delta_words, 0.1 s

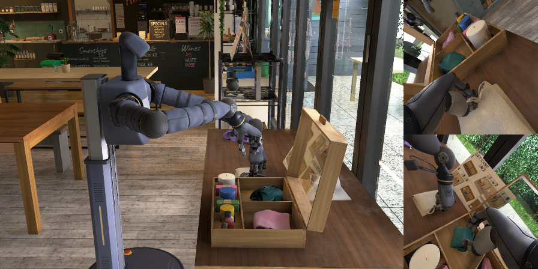R 176 538 1494, 0 100 0, 89 -1 45, 26, tips 15 26 124, 24 67 126, 6 67 125, -10 40 66, -22 39 60. L 218 710 1656, 0 100 7, 2 -7 100, 1, tips 15 -34 125, 24 -51 126, 8 -49 126, -10 -40 60, -21 -39 54. Base. Camera 743, 0 30 95, 100 2 0

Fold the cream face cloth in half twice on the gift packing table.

R right 0 tipaway 0t500500500i500500500m500500500l500500500 L down 1 close 1t503474491i497512495m497512493r500499497l500500498 B500500500
